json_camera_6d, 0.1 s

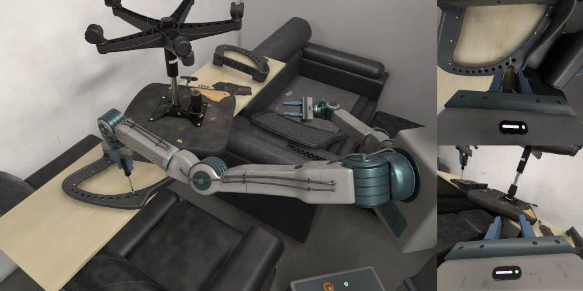R 305 -168 1526, -100 -5 3, 6 -95 32, 40. L -335 75 1201, 1 71 70, 95 22 -23, 30. Camera 1865, 0 -72 -70
{"right": {"position": [0.305, -0.168, 1.526], "rotation": [-0.014, -0.321, -0.947, 0.058, -0.946, 0.320], "gripper": 0.040}, "left": {"position": [-0.335, 0.075, 1.201], "rotation": [0.322, -0.665, 0.674, 0.947, 0.221, -0.234], "gripper": 0.030}}

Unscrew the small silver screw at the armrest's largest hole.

{"right": {"position": [0.304, -0.167, 1.527], "rotation": [-0.012, -0.322, -0.947, 0.059, -0.945, 0.321], "gripper": 0.040}, "left": {"position": [-0.334, 0.076, 1.202], "rotation": [0.817, -0.404, 0.412, 0.577, 0.572, -0.583], "gripper": 0.000}}
